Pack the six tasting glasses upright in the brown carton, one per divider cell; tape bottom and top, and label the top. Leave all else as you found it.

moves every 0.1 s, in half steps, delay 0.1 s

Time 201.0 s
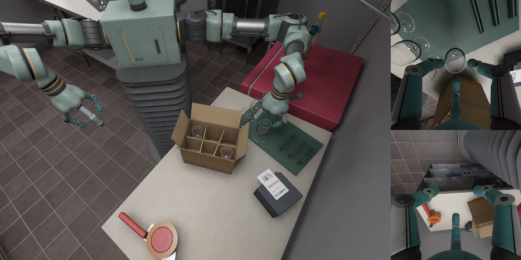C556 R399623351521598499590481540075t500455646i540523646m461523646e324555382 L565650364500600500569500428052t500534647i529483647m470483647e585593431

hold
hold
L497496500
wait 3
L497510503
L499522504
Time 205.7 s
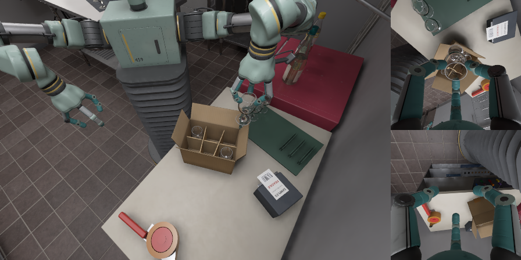C556 R399623351521598499590481540075t500455646i540523646m461523646e324555382 L532602350501600500569500428041t500528647i524486646m475486646e572570402

L373506452
L383522456
L410548462
L446574470
L478594477
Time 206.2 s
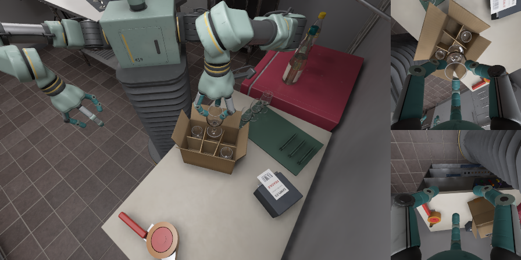C556 R399623351521598499590481540075t500455646i540523646m461523646e324555382 L507605340501600500569500428041t500528647i524486646m475486646e558571382

L495602482
L498586487
L500552494
L499520499
hold
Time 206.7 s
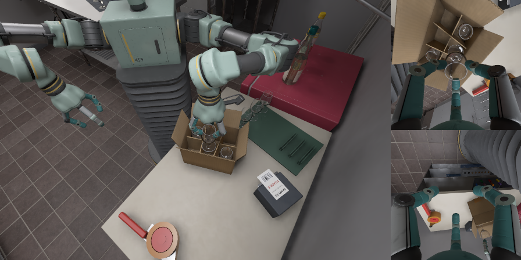C556 R399623351521598499590481540075t500455646i540523646m461523646e324555382 L504624336500600500569500428041t500528647i524486646m475486646e557583378

hold
L500498503
Lt500491497i489506496m510507496
hold
L503498503
L503498503
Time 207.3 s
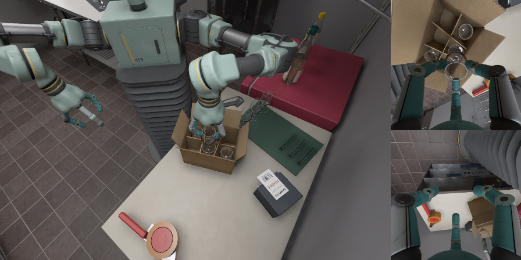C556 R399623351521598499590481540075t500455646i540523646m461523646e324555382 L504624336500600500569500428041t500528647i524486646m475486646e557584378

hold
hold
L513496512500514500500
L529494521500530500500
L541492529500540500500
L545492530500544500500
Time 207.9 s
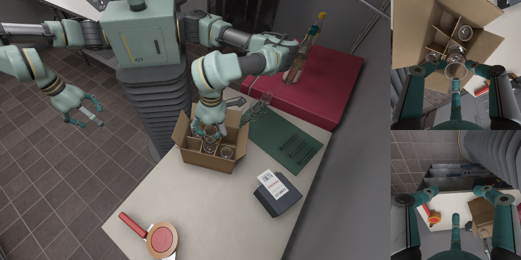C556 R399623351521598499590481540075t500455646i540523646m461523646e324555382 L506624337500600500565500424041t500528647i524486646m475486646e559583380

L545492530500544500500
L545494530500546500500
L544496529500546500500
L544498529500546500500
L543500530501544501500
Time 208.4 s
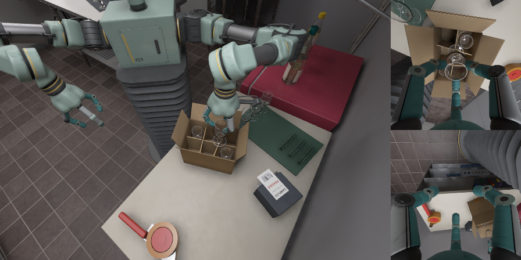C556 R399623351521598499590481540075t500455646i540523646m461523646e324555382 L515624342500600500537500407041t500528647i524486646m475486646e566581389

L543502530500544500500
L544502529500544500500
L541504529500542500500
L529500521500530500500
hold
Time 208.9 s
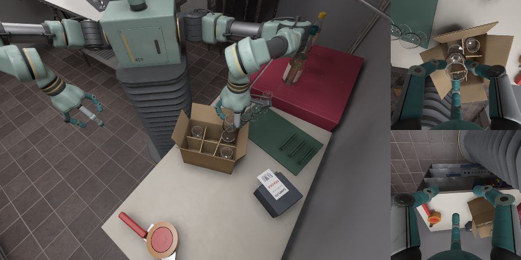C556 R399623351521598499590481540075t500455646i540523646m461523646e324555382 L525625348500600500505500400041t500528647i524486646m475486646e572581398

L504498504500506500500
hold
hold
hold
L499496504
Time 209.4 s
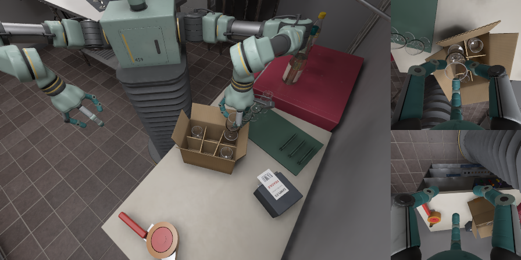C556 R399623351521598499590481540075t500455646i540523646m461523646e324555382 L527625349500600500498500400041t500528647i524486646m475486646e573581400

L499498504
L499506501
L496516499
L496528499
L497536500
L499546501
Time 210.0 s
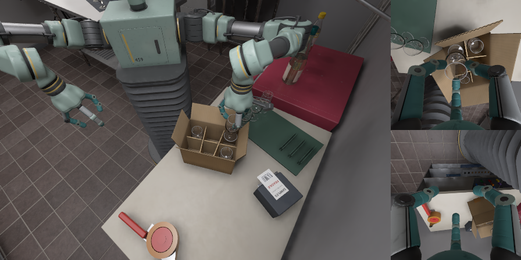C556 R399623351521598499590481540075t500455646i540523646m461523646e324555382 L526627349500600500498500400041t500528647i524486646m475486646e573582400

L500556503
L500568503
L499576504
L496578502
L493574502
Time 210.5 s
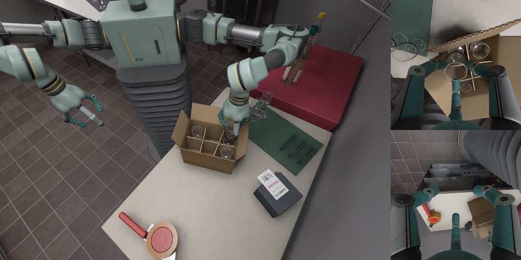C556 R399623351521598499590481540075t500455646i540523646m461523646e324555382 L526640349500600501498501400041t500528647i524486646m475486646e574589400

L490562502
L489552503
L489538503
L490530502
L493520502
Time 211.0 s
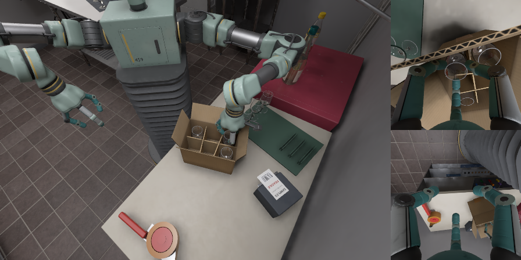C556 R399623351521598499590481540075t500455646i540523646m461523646e324555382 L525654349500600500498500400041t500528647i524486646m475486646e574596399

L496512502499500501500
L500508503
L500506503
hold
hold
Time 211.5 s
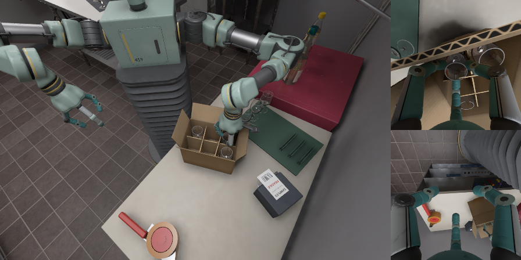C556 R399623351521598499590481540075t500455646i540523646m461523646e324555382 L524656349499600500498500400040t500528646i524486646m475486646e574597399

hold
L502500504
L500494506
L499494507
L498494509i491506497m511506496
L496494507
L497494506
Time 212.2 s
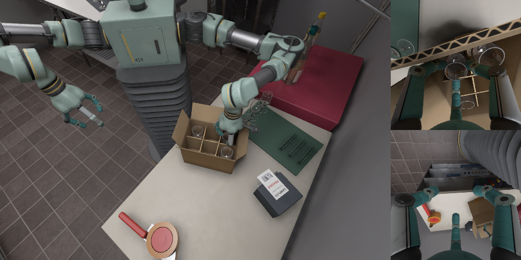C556 R399623351521598500590481540075t500455646i540523646m461523646e324555382 L524656349499600500498500400041t500528646i524486646m475486646e574597399

L504496504
L511498502i489506496
L513502501
L510504501
L506506503
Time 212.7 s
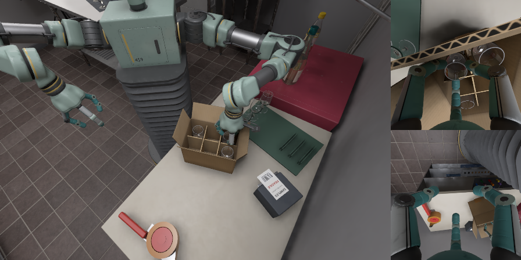C556 R399623351521598499590481540075t500455646i540523646m461523646e324555382 L525656349499600500498500400041t500528646i525486647m475486646e574597400

L503506503
hold
L503506503
hold
L503506503
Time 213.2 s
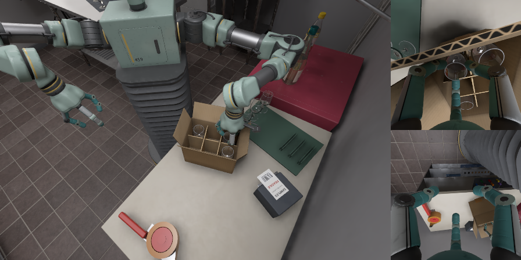C556 R399623351521598499590481540075t500455646i540523646m461523646e324555382 L525656349499600499498499400040t500528646i524486647m475486646e574597400

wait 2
Lt500496499i495503498m505504498
L503500503t500501500i500501500m501500500
L503474503t500502500i501499500m499499500
L500442503t500503500i503499500m498499500
L492404500t500503500i504498500m497498500
L482384502500498500500t500503500i504498500
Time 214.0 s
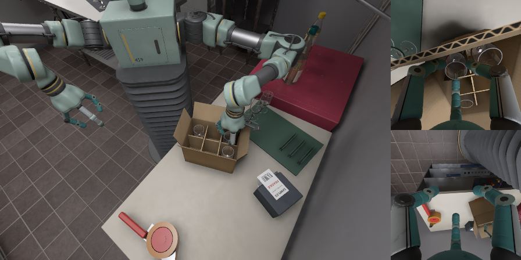C556 R399623351521598500590481540075t500455646i540523646m461523646e324555382 L525653349499600500498500400044t500530646i525485647m473485647e575596400

L484376515500490500500
L496382531501476499500t500502500
L527416562501456499500
L561458590500438500500
L588502612500426500500
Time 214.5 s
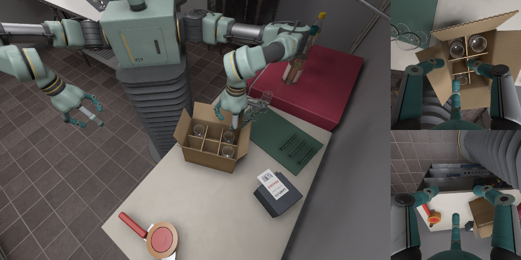C556 R399623351521598499590481540075t500455646i540523646m461523646e324555382 L524630353500600500510500400051t500534646i529483647m471483647e575585401

L597532620500424500500
L596560617501428499500
L587580609501436499500
L564592582501454499500
L540592555501470499500
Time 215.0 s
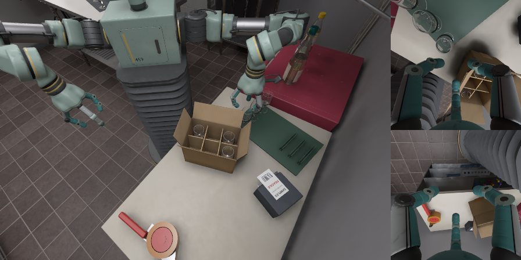C556 R400623351521598499590481540075t500455646i540523646m461523646e324555382 L544638376500600499558500418052t500534646i529483647m471483647e585591432

L518566527
L506536511500494500500
hold
hold
hold
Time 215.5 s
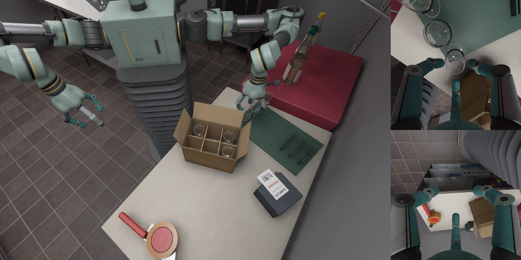C556 R399623351521598500590481540075t500455646i540523646m461523646e324555382 L549651383500600500568500427052t500534646i529483647m471483647e586592443

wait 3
L497496500
hold
L496496502
hold
hold
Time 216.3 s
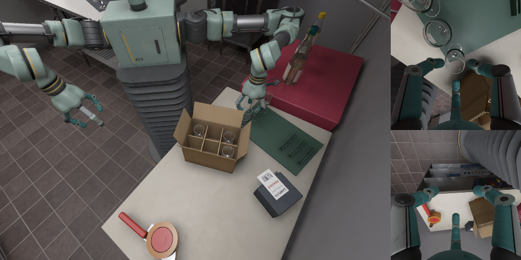C556 R399623351521598499590481540075t500455646i540523646m461523646e324555382 L549650383500600500568500427052t500534646i529483647m471483647e586592443

L499496501
hold
L499504501
L497516503
L496526504
L496528504
L497524503
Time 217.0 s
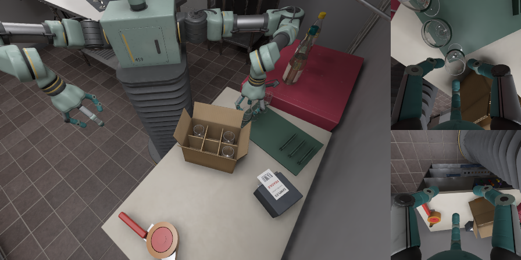C556 R399623351521598499590481540075t500455646i540523646m461523646e324555382 L549653383500600500568500427052t500534646i529483647m471483647e586593443

L497516503
L499508501
hold
hold
hold
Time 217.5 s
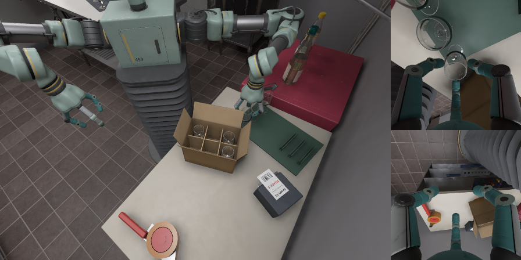C556 R399623351521598499590481540075t500455646i540523646m461523646e324555382 L549657383500600500568500427052t500534646i529483647m471483647e586593442

Lt500496500i495503500m504502500
hold
Lt500496500i495503500m505503500
Lt500496500i495503499m505503500
Lt500496500i499500499m500500499
Lt500498499i495503498m504502498
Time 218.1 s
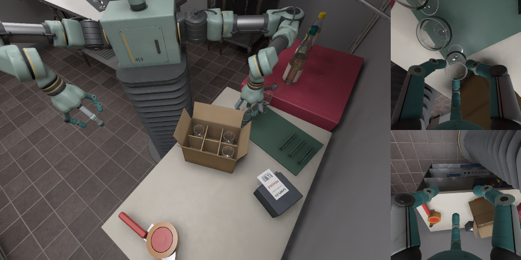C556 R399623351521598499590481540075t500455646i540523646m461523646e324555382 L549657383500600500568500427043t500530647i526486647m474485647e586593443

Lt500495498i490505496m509505496
Lt500492497i486508495m513508495
Li487507495m512507496
hold
Li488506496
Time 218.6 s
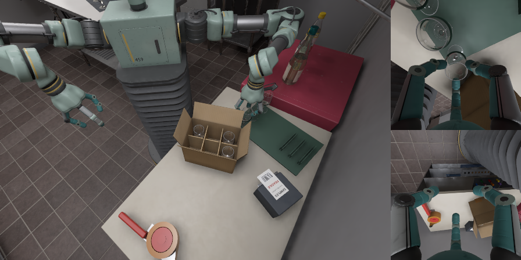C556 R399623351521598499590481540075t500455646i540523646m461523646e324555382 L549657383500600500568500427041t500529646i524487646m475486646e586593443

L499496501
L499488501
L499456501
L497420503
L497392503
L497382503
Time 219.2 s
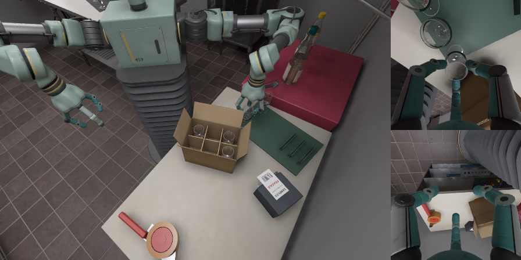C556 R399623351521598499590481540075t500455646i540523646m461523646e324555382 L549651383500600500568500427041t500529646i524487647m475486646e586593443

L496380502
L494380500
L487376491
L475374477
L458372460e482448398
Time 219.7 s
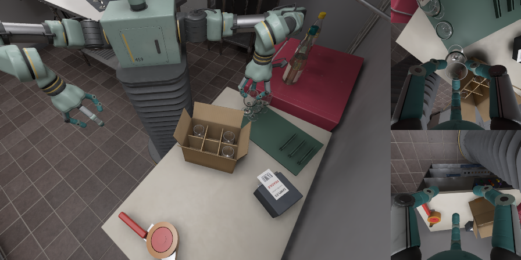C556 R399623351521598499590481540075t500455646i540523646m461523646e324555382 L548627382500600499568500427041t500529646i524487647m475486646e586590438

L444378446e472422391
L426398430e462412387
L411424417e450416382
L399454406e441442371
L393478400e431464365
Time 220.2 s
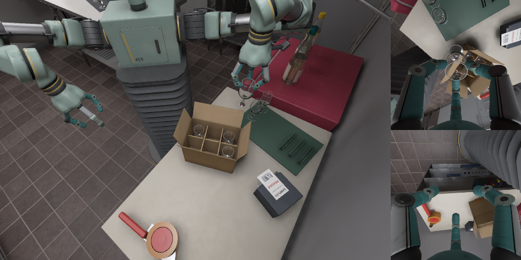C556 R399623351521598499590481540075t500455646i540523646m461523646e324555382 L536604370500600500568500427041t500529646i524487647m475486646e580576416

L390492398e424480366
L390500398
L396510403
L406526413
L434556432
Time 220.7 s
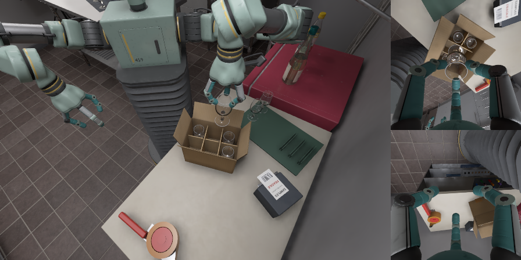C556 R399623351521598499590481540075t500455646i540523646m461523646e324555382 L514602349500600501568500427041t500529646i524487647m475486646e564570390

L462584455
L484604472
L495606482
L498576490
hold
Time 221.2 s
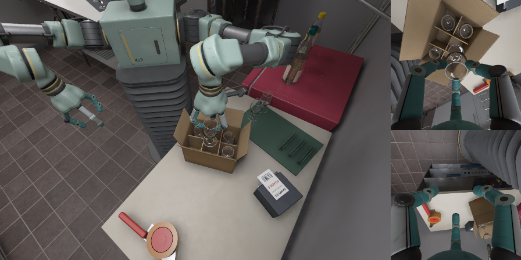C556 R399623351521598499590481540075t500455646i540523646m461523646e324555382 L505619338500600500568500427041t500529646i524487647m475486646e558581380

hold
hold
hold
hold
hold
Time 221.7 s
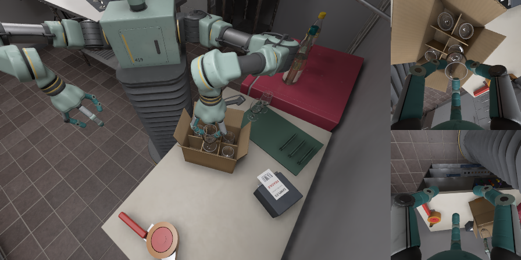C556 R399623351521598499590481540075t500455646i540523646m461523646e324555382 L505624337500600500568500427041t500529646i524487647m475486646e558584379

hold
L503498503
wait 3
L502508504
L503520506
L504532504
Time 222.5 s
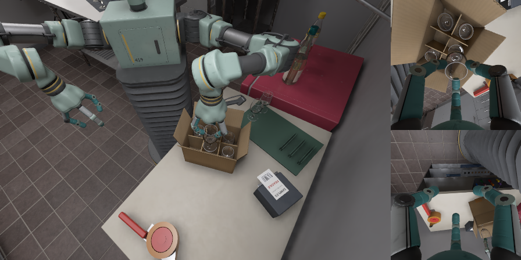C556 R399623351521598499590481540075t500455646i540523646m461523646e324555382 L505625337500600500568500427041t500529646i524487647m475486646e558584379

L504538504
L502546504
L500556503
L499568501
L500576503
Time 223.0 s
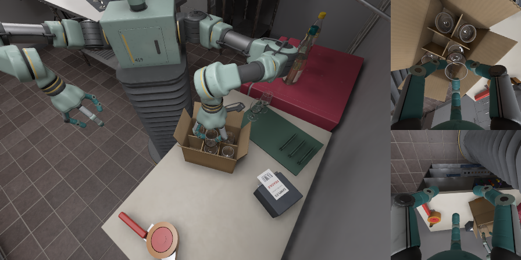C556 R399623351521598499590481540075t500455646i540523646m461523646e324555382 L506634338500600500568500427041t500529646i524487647m475486646e560590380

L500578503
L500574503
L500564503
L500556503
L499546504
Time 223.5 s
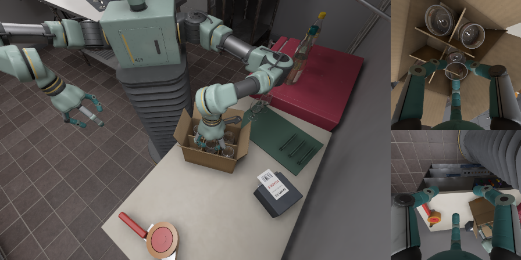C556 R399623351521598499590481540075t500455646i540523646m461523646e324555382 L506650337500600500568500427041t500529646i524487647m475486646e560600381

L500536503
L500524503t500491497i489506496m510505497
L500516503
L499508501
hold
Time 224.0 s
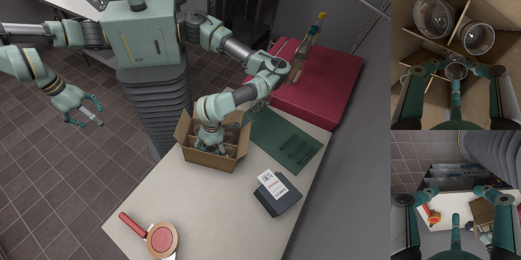C556 R399623351521598499590481540075t500455646i540523646m461523646e324555382 L506658338500600500568500427041t500529646i524487647m475486647e560605382

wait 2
L500500503t500496498i494503498m505503498
L500494503t500501500i499500500m500500501
L500468503t500502500i501499500m499499500
L502436504t500502500i502499500m498499500
L500400508t500503500i503498500m497498499
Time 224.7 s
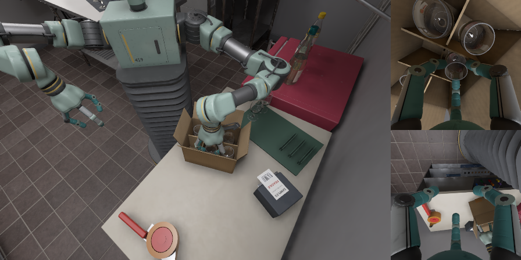C556 R399623351521598499590481540075t500455646i540523646m461523646e324555382 L506657338500600500568500427044t500530646i525486647m474485647e560605382

L504382514499502499500i504497500
L514374529500510500500
L533380546500520500500
L566412576500538500500
L594450602500554500500
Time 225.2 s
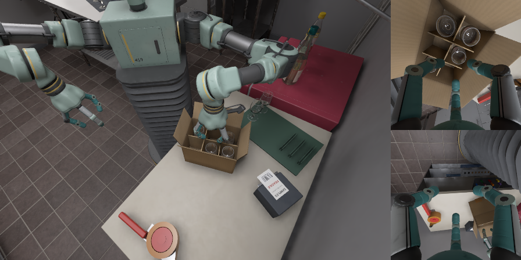C556 R399623351521598499590481540075t500455646i540523646m461523646e324555382 L508634341500600499565499424051t500533646i529483647m471483646e563590383

L615480620501566501500
L622496627503572500500
L624508626501572499500
L621520623501570499500
L618536620501564499500
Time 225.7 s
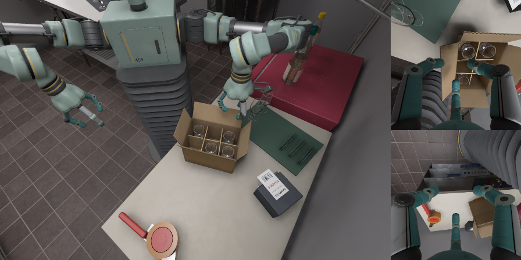C556 R399623351521598499590481540075t500455646i540523646m461523646e324555382 L531629364500600499526499403051t500533646i529483647m471483646e580586412

L615548620503560500500
L612556618501556499500
L607562611500554500500
L584574586500542500500
L555582561501528499500
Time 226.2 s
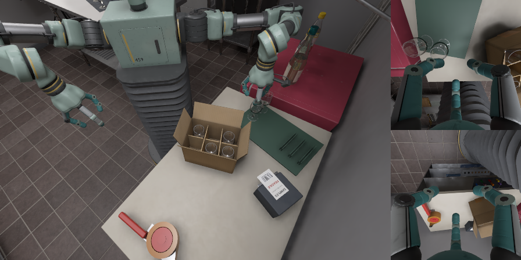C556 R399623351521598499590481540075t500455646i540523646m461523646e324555382 L555639388500600500483500401051t500533646i529483647m471483646e586592450

L526562531501514499500
hold
L500508503
hold
hold
